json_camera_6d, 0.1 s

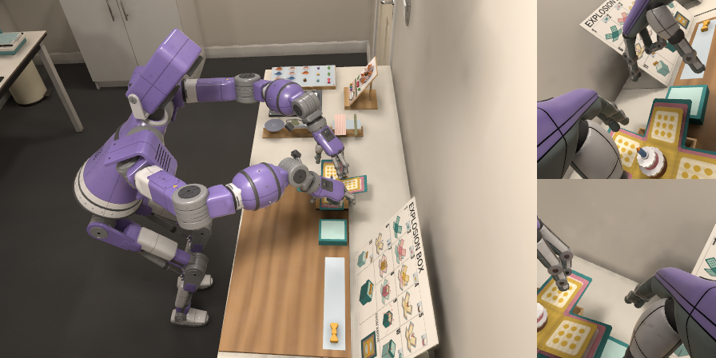R 194 66 1494, 12 50 86, 99 1 -14, 96, tips 15 -12 123, 23 102 125, 6 106 126, -10 40 66. L 202 -38 1596, 13 73 67, -66 -44 61, 92, tips 15 7 124, 24 -101 126, 6 -100 125, -10 -40 66. Base. Camera 1269, -10 -70 -71
{"right": {"position": [0.194, 0.066, 1.494], "rotation": [0.073, -0.868, 0.491, 0.990, 0.005, -0.137], "gripper": 0.096, "thumb": [0.015, -0.012, 0.123], "index": [0.023, 0.102, 0.125], "middle": [0.006, 0.106, 0.126], "ring": [-0.010, 0.040, 0.066]}, "left": {"position": [0.202, -0.038, 1.596], "rotation": [-0.739, 0.524, -0.422, -0.660, -0.441, 0.608], "gripper": 0.092, "thumb": [0.015, 0.007, 0.124], "index": [0.024, -0.101, 0.126], "middle": [0.006, -0.100, 0.125], "ring": [-0.010, -0.040, 0.066]}, "base": [0.000, 0.000, 0.000]}

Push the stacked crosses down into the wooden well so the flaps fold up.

{"right": {"position": [0.194, 0.065, 1.494], "rotation": [0.073, -0.868, 0.491, 0.990, 0.005, -0.137], "gripper": 0.096, "thumb": [0.016, -0.013, 0.123], "index": [0.024, 0.106, 0.124], "middle": [0.006, 0.106, 0.125], "ring": [-0.010, 0.040, 0.065]}, "left": {"position": [0.200, -0.031, 1.590], "rotation": [-0.787, 0.489, -0.377, -0.602, -0.473, 0.643], "gripper": 0.093, "thumb": [0.015, 0.008, 0.124], "index": [0.024, -0.101, 0.125], "middle": [0.006, -0.100, 0.125], "ring": [-0.010, -0.040, 0.066]}, "base": [0.000, 0.000, 0.000]}
